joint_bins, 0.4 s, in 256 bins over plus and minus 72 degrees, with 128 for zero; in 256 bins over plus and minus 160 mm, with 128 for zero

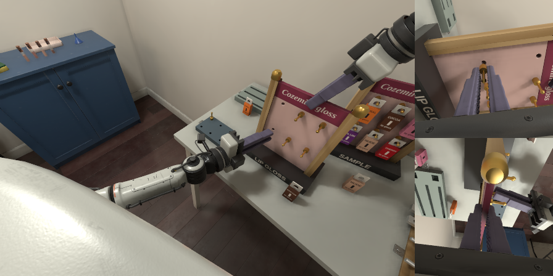R joints 96 21 -83 68 102 -78 -25, 592 -26 271, 13 40 -91, -95 30 0, 9. L joints 11 28 -40 100 -51 -7 -10, 572 51 122, 84 -54 -2, 2 1 100, 13. Torso joints 391. Base. Head 28 49. Camera 139 36 557, 58 31 -75, 47 -88 0

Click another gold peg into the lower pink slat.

128 128 128 128 128 128 128 1 127 126 130 127 126 131 128 0 128 128 128 128 128 128
